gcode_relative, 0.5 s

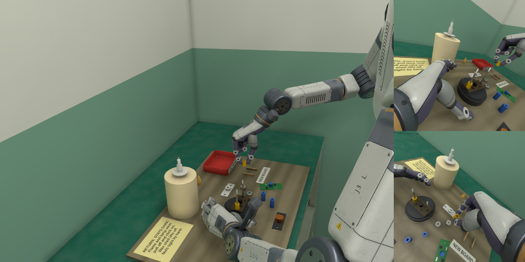R 474 -179 122, -5 20 -98, 96 28 0, 2, tips 15 34 124, 16 57 125, 6 45 63, -10 42 56, -22 42 52. L 456 -2 49, -1 -87 -50, -97 13 -20, 96, tips 15 24 116, 21 -118 116, 5 -119 118, -12 -119 114, -28 -115 94. Base. Camera 181 748 696, 40 -81 -43, -91 -42 -6

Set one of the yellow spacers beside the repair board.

T1 G91 G1 X8.6 Y-35.7 Z-69.7 A0.0 B0.0 C0.0 S0.3
